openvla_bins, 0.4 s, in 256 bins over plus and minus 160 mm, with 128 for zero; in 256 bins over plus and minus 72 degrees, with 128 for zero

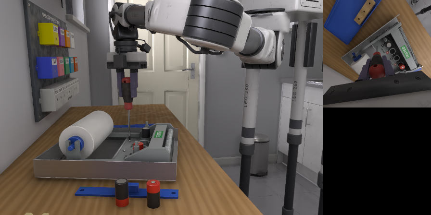R -101 -43 797, 1 98 19, 90 7 -43, 31. Base. Camera 278, -1 -98 -19

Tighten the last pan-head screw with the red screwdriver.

128 128 128 129 214 145 48 128 128 128
